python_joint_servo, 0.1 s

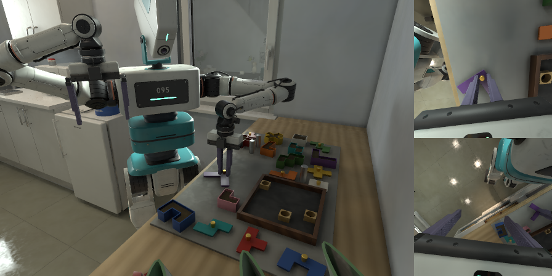R joints 130 55 -85 122 -48 108 -105, 282 -216 305, 0 0 -100, 0 100 0, 128. L joints 88 56 -99 138 82 -84 35, 296 193 30, 0 0 -100, 73 68 0, 23. Torso joints 388. Base. Camera 1085 -170 537, -87 32 -38, 35 94 -1
right.servo_j([2.277, 0.960, -1.487, 2.134, -0.846, 1.877, -1.832])
right.gripper.move(0.128)
left.servo_j([1.539, 0.980, -1.725, 2.412, 1.426, -1.460, 0.618])
left.gripper.move(0.023)
torso.move(0.388)
base.move(0.000, 0.000, 0.000)

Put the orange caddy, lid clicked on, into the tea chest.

right.servo_j([2.277, 0.955, -1.487, 2.126, -0.845, 1.880, -1.833])
left.servo_j([1.527, 0.984, -1.735, 2.409, 1.407, -1.448, 0.612])
left.gripper.move(0.000)
torso.move(0.387)
